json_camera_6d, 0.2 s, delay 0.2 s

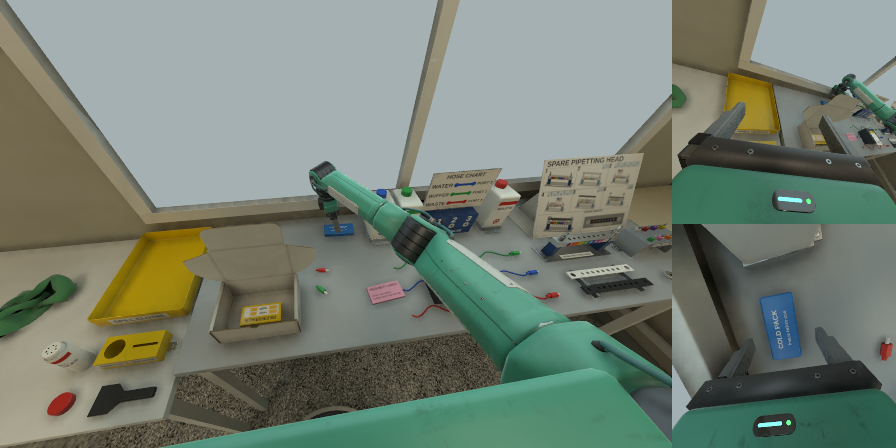R 3 -14 869, 21 69 69, 8 69 -72, 89. L -622 140 299, 25 -39 89, 94 -12 -32, 110. Base. Head -8 44. Camera 662, 0 -72 -70
{"right": {"position": [0.003, -0.014, 0.869], "rotation": [0.974, -0.205, -0.095, 0.076, 0.692, -0.718], "gripper": 0.089}, "left": {"position": [-0.622, 0.140, 0.299], "rotation": [-0.227, -0.914, -0.337, 0.942, -0.117, -0.316], "gripper": 0.110}, "base": [0.000, 0.000, 0.000], "head": [-0.140, 0.768]}

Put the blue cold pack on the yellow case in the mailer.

{"right": {"position": [0.014, 0.015, 0.904], "rotation": [0.973, -0.211, -0.092, 0.084, 0.697, -0.712], "gripper": 0.076}, "left": {"position": [-0.622, 0.140, 0.299], "rotation": [-0.225, -0.914, -0.338, 0.942, -0.116, -0.315], "gripper": 0.110}, "base": [0.000, 0.000, 0.000], "head": [-0.140, 0.768]}
